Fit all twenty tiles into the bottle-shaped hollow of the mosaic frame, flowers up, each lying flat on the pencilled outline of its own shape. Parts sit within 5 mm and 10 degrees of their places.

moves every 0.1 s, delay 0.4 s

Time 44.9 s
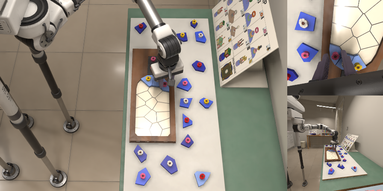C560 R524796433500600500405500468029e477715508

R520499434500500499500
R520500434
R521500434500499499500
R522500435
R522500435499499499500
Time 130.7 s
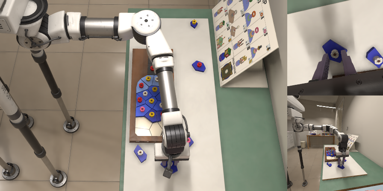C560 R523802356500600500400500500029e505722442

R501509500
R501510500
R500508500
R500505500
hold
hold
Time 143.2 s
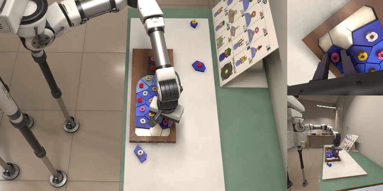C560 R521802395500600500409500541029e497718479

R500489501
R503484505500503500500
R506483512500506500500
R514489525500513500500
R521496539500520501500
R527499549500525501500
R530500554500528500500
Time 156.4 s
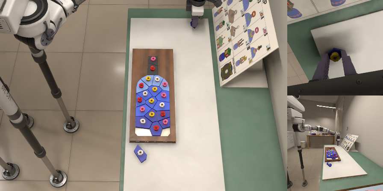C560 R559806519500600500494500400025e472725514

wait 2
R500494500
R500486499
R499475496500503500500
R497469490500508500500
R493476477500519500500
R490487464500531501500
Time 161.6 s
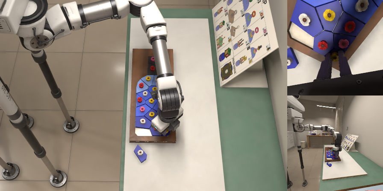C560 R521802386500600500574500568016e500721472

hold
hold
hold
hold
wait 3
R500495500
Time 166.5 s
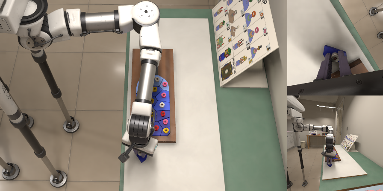C560 R497806367500600500409500542017e504724454

R501478506500517500500
R501488509500528500500
R501495511500537500500
R501499513500542501500
R501500513501543501500
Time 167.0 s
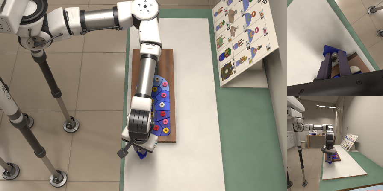C560 R497797367500600500412500547017e504719456

R502500514501544500500
R502500514500544500500
R502500514500544501500
R501500513501544501500
R501500513501544500500
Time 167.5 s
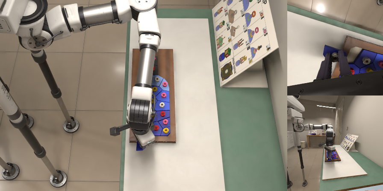C560 R498794373500600500460500592017e503717462

R502500514500544500500
R502500514500544501500
R501501512500540501500
R501503510500535500500
R501507508500525500500
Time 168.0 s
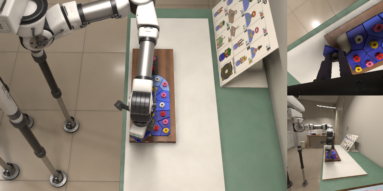C560 R499794380500600500540500592017e501716469

R501510505500514500500
R500509502500506500500
R500506500
R500503500
hold
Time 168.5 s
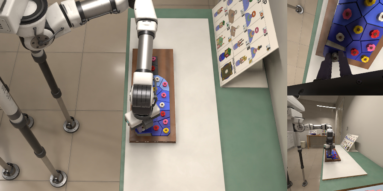C560 R500795387500600500589500546017e499716475

hold
hold
hold
hold
hold
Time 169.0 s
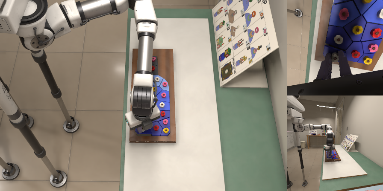C560 R500798387500600500591500542017e499718475

R500501500
R500503499500501500500
R499505499e501505499
R499506500e500507501
R500506501
R500505500
R500503500
R500504500
hold
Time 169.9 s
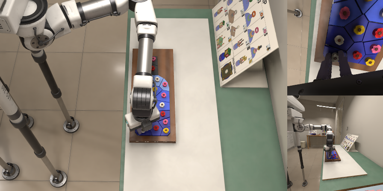C560 R500801387500600500591500541017e499719475

R500501500
hold
hold
hold
R500501500500500500512
hold
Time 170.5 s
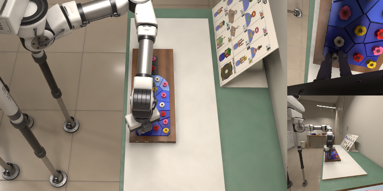C560 R500802387500600500591500541017e499721475

hold
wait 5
R500493499
R500484500
R499472503500499500500
R497463508500497500500
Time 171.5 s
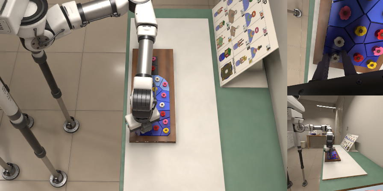C560 R500802387500600500591500541029e499721475

R495458522500493500500
R492457536500488500500
R489457550500483501500
R486460559501480501500
R485470564501478501500
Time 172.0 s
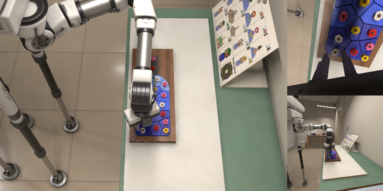C560 R500791388501600500590500543029e497714478

R484480565500478500500
R485490565500478500500
R485497565501478501500
R485501564500478501500
R485501564500478501500
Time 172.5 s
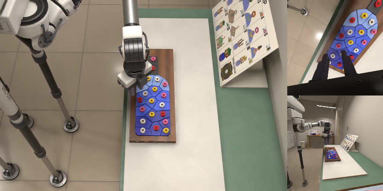C560 R494770415501600500573500568029e477702504

R485500565500478501500
R485500564501478500500
R486501564501478500500
R486501563501479501500
R487500559500480501500e444502497
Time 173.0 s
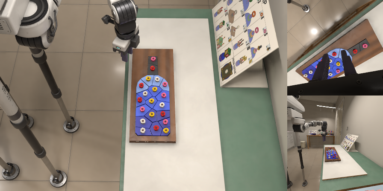C560 R487767450500600499540500592029e439703528

R488500551500483500500
R492500536501488500500
R495501520501493500500
R499501509
hold
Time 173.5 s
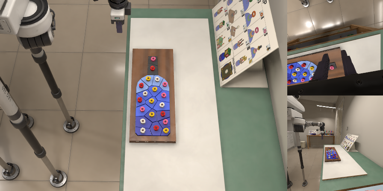C560 R480767484500600499501501600029e403707531

R500500500
hold
hold
hold
hold
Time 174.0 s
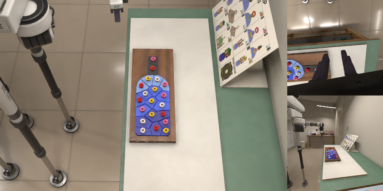C560 R478768495500600500489500599029e394707530

hold
hold
hold
hold
hold
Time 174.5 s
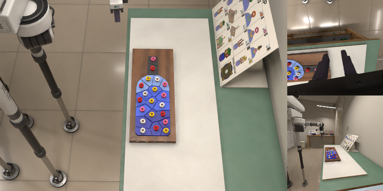C560 R478767495500600500489500599029e394707530

hold
hold
hold
hold
hold
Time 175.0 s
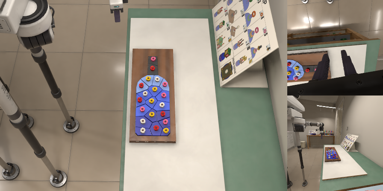C560 R478767495500600500489500599029e394707530

done
